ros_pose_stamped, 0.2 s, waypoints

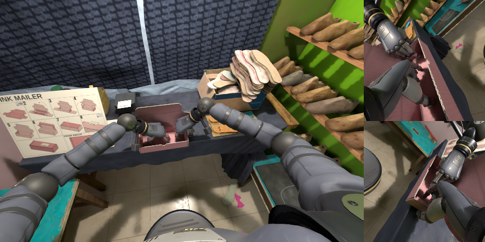R 509 -96 784, 8 -9 -99, 1 100 -9, 25, tips 15 19 124, 15 74 126, 6 43 74, -10 41 65, -21 40 59. L 519 36 765, 15 1 -99, -7 100 0, 60, tips 11 3 124, 14 -99 125, 6 -44 73, -10 -41 65, -21 -40 58. Base. Head -10 50. Camera 122 -14 1376, 64 -11 -76, -17 -98 0
right_pose: {position: {x: 0.5094, y: -0.0959, z: 0.7842}, orientation: {x: 0.002, y: 0.998, z: -0.043, w: 0.041}}
right_gripper: {position: 0.0245}
right_thumb: {thumb_x: 0.0151, thumb_y: 0.0193, thumb_z: 0.1243}
right_index: {index_x: 0.0152, index_y: 0.0743, index_z: 0.1255}
right_middle: {middle_x: 0.0062, middle_y: 0.0432, middle_z: 0.0742}
right_ring: {ring_x: -0.0097, ring_y: 0.0410, ring_z: 0.0647}
right_little: {little_x: -0.0212, little_y: 0.0396, little_z: 0.0588}
left_pose: {position: {x: 0.5191, y: 0.0356, z: 0.7654}, orientation: {x: -0.033, y: 0.997, z: 0.001, w: 0.074}}
left_gripper: {position: 0.0595}
left_thumb: {thumb_x: 0.0112, thumb_y: 0.0033, thumb_z: 0.1242}
left_index: {index_x: 0.0144, index_y: -0.0985, index_z: 0.1254}
left_middle: {middle_x: 0.0060, middle_y: -0.0440, middle_z: 0.0728}
left_ring: {ring_x: -0.0098, ring_y: -0.0408, ring_z: 0.0647}
left_little: {little_x: -0.0210, little_y: -0.0397, little_z: 0.0584}
base: {forward: 0.0000, left: 0.0000, turn_left: 0.000}
head: {pan: -0.176, tilt: 0.872}

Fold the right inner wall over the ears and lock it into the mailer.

right_pose: {position: {x: 0.5113, y: -0.0956, z: 0.7824}, orientation: {x: 0.002, y: 0.998, z: -0.043, w: 0.040}}
right_gripper: {position: 0.0242}
right_thumb: {thumb_x: 0.0154, thumb_y: 0.0189, thumb_z: 0.1244}
right_index: {index_x: 0.0148, index_y: 0.0735, index_z: 0.1254}
right_middle: {middle_x: 0.0062, middle_y: 0.0433, middle_z: 0.0740}
right_ring: {ring_x: -0.0097, ring_y: 0.0400, ring_z: 0.0660}
right_little: {little_x: -0.0212, little_y: 0.0386, little_z: 0.0599}
left_pose: {position: {x: 0.5188, y: 0.0400, z: 0.7502}, orientation: {x: -0.033, y: 0.997, z: 0.002, w: 0.068}}
left_gripper: {position: 0.0589}
left_thumb: {thumb_x: 0.0147, thumb_y: 0.0037, thumb_z: 0.1244}
left_index: {index_x: 0.0144, index_y: -0.0973, index_z: 0.1251}
left_middle: {middle_x: 0.0060, middle_y: -0.0440, middle_z: 0.0729}
left_ring: {ring_x: -0.0098, ring_y: -0.0408, ring_z: 0.0648}
left_little: {little_x: -0.0214, little_y: -0.0397, little_z: 0.0575}
